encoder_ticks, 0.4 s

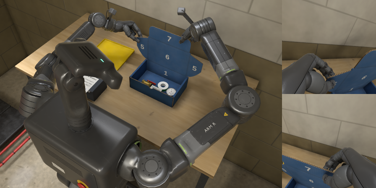R joints 102 25 -84 76 81 -58 65, 623 -14 1142, 0 50 -87, 100 0 0, 6, tips 15 34 124, 24 55 126, 6 55 125, -10 40 66, -22 39 60. L joints 57 41 -33 75 88 -60 30, 625 215 1045, 0 -79 -61, -100 0 0, 3, tips 15 -35 125, 23 -54 126, 6 -53 126, -10 -40 66, -21 -39 59. Torso joints 305. Base. Camera -247 -356 1870, 54 35 -77, 54 -84 0
3207,2338,1090,2916,2971,1388,2787,6,15,34,124,24,55,126,6,55,125,-10,40,66,-22,39,60,2699,2517,1677,2904,3044,1368,2386,3,15,-35,125,23,-54,126,6,-53,126,-10,-40,66,-21,-39,59,305,0,0,2048

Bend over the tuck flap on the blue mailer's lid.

3198,2397,1066,3064,2791,1462,2922,0,15,37,124,24,49,125,6,51,125,-10,40,66,-21,39,60,2699,2517,1677,2906,3043,1368,2387,0,16,-47,121,23,-47,124,6,-46,123,-10,-40,64,-21,-39,57,305,0,0,2048
